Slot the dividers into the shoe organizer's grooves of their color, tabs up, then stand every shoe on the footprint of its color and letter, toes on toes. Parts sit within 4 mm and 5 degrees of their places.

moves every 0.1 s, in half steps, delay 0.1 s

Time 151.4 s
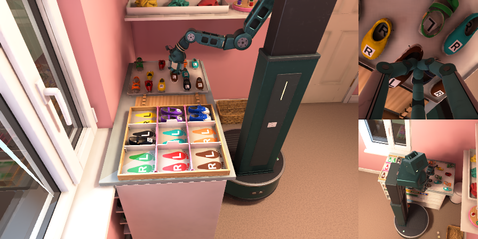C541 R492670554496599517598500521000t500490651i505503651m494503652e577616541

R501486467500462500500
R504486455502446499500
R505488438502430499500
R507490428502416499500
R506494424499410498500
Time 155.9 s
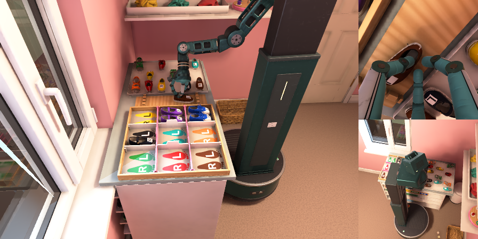C541 R495681516482598501480495598017t500483653i514508652m485509652e566610536

R500460500
R500454500500498500500t500501500i499500501m502499501
R496464498500492500500t500504498i497498498m504498498
R492480497500482500500t500501500i499500500m502499500
R484490493501466502500
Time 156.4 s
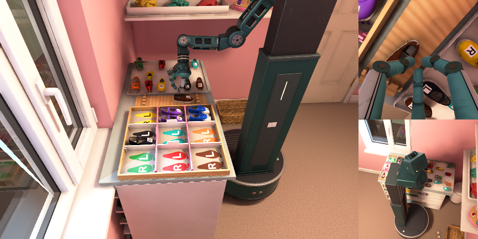C541 R494673516482598501476495597012t500486652i512507652m487507652e567610536

R475490490504448505500
R469490485508432506500
R466490482512420508500
R468492480518416511500
R473492481522416513500
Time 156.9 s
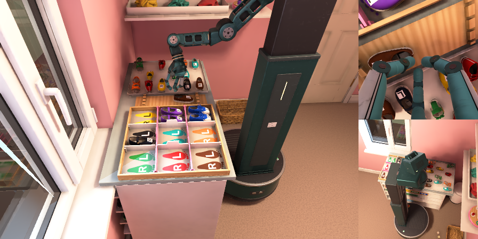C541 R487670512478597496429487569014t500484653i513508652m487508653e554600533

R480494483527416514500
R486496483531418515500
R494498484537420513500
R501498486539422509500
R510498487541422505500
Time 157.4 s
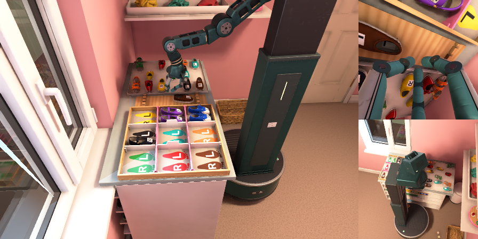C541 R483669508467594502406467498014t500485653i513508652m487508653e547591523

R515500490541422499500
R522500492540420495500
R526502494539420490500
R531506497536420490500
R534504500529422491500
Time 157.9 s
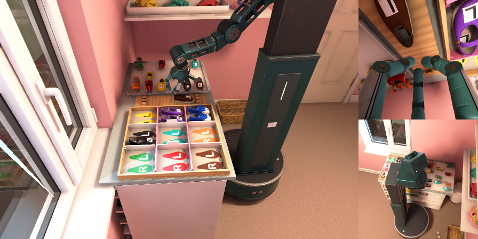C541 R488670506466593510433484427014t500485653i513508652m487508653e553595513

R535506501522430492500
R531508502516440494500
R521510500509456495500
R513510500505472496500
R504506499
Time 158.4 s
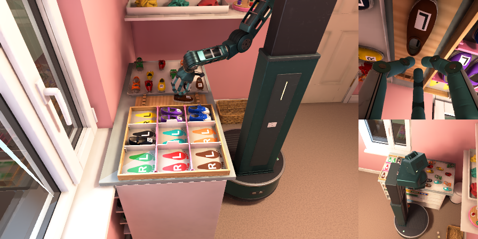C541 R495671506466594506479499402014t500485653i513508652m487508653e568607515

R503504500501496502500
R500500500
R500500500500500500500
hold
hold
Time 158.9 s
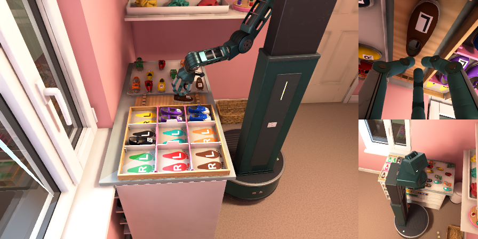C541 R496672506466594506483500401014t500485653i513508652m487508653e570609516

R498518501500504500500
R497536500500508500500
R498542501
R500538500
R500532500
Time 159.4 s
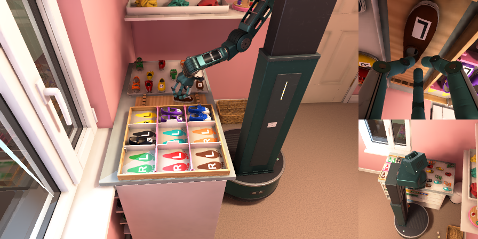C541 R495679506467594507479500402014t500485653i513508652m487508653e567607514

R502524499t500503500i498499500m502499500
R500516500t500505500i496498500m504497500
R500508500t500505500
Rt500506500i496498500m505497500
R500502500t500502499i499499499m501499499
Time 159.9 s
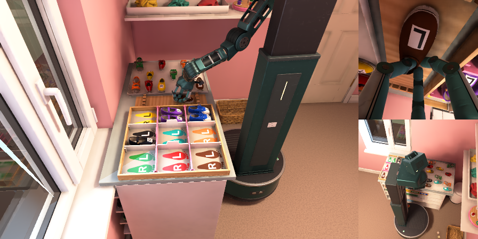C541 R495683506467594507479500402007t500488653i511506653m490506653e565605513

Rt500512493i485492491m515491490
Rt500523485i473484479m527484478
R500496500t500529479i466481470m534480469
R500488500i469482471m532482471
R500474500i470483472m530482472
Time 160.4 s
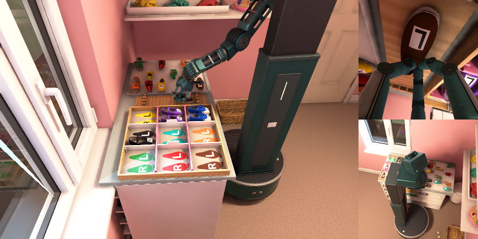C541 R495683506467594507479500402000t500490652i507504651m494504651e565605513

R500462500i471483473
R500452500i471483473
R503448500
R500456500
R500470500
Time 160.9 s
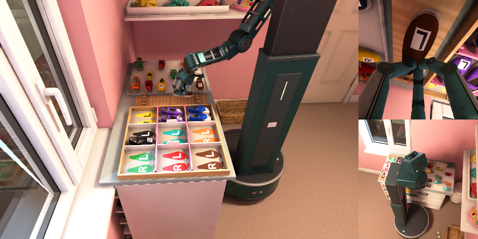C541 R495672506467594507479500402000t500490652i507504650m494504651e568607515

R500484500500502500500
hold
R500500500
Ri471482473m529482472
Ri471482473m529482473
R506496500500498500500i471482473m529481473
R515492503i472482474m529481473
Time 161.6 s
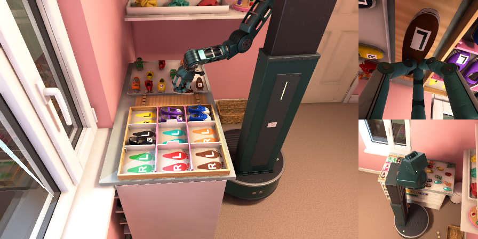C541 R495669506467594507479500402000t500490652i507504650m494504651e569608515

R535492507500496500500i472482474m529481473
R552492511501492502500i472481474m529481473
R566496512501490502500i472481474m529481473
R570502514503490500500i472481474m529481473
R556506510502492499500i472481474m529481473
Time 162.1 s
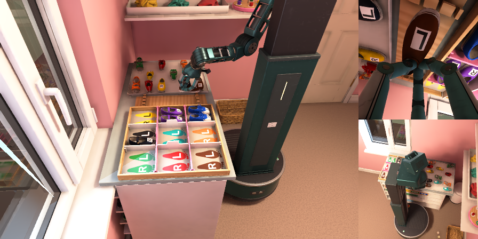C541 R505668508466594506484500401000t500490652i507504650m494504651e579614520

R534508506i472481474m528481473
R513506502500498500500i472481474m528481473
Ri472481474m528481473
R500500500i472481473m528480473
Rt500529479i472481473m528480473
